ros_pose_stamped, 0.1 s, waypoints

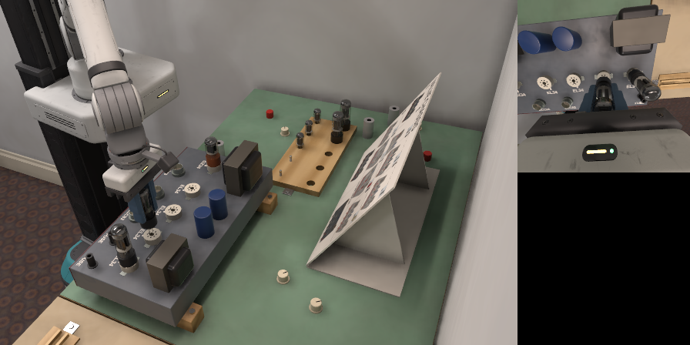R 543 -318 169, 0 0 -100, 15 -99 0, 27. Base. Camera 1132 -745 795, -47 63 -62, 83 56 -6
pose: {position: {x: 0.5431, y: -0.3182, z: 0.1688}, orientation: {x: 0.997, y: 0.073, z: -0.001, w: 0.000}}
gripper: {position: 0.0272}
base: {forward: 0.0000, left: 0.0000, turn_left: 0.000}

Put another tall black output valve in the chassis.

pose: {position: {x: 0.5435, y: -0.3181, z: 0.1467}, orientation: {x: 0.997, y: 0.073, z: 0.000, w: 0.001}}
gripper: {position: 0.0004}
